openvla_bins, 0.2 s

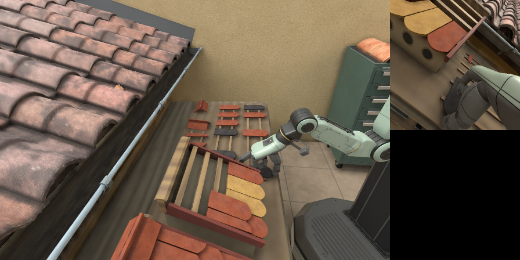R 271 170 849, 11 83 55, -98 0 19, 72, tips 19 7 148, 27 50 76, 4 146 145, -13 45 71. Base. Camera 1468, -10 -83 -55

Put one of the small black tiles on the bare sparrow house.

128 126 126 128 128 128 126 128 128 128 128 128 128 128 128 128 128 128 128 128 128 128
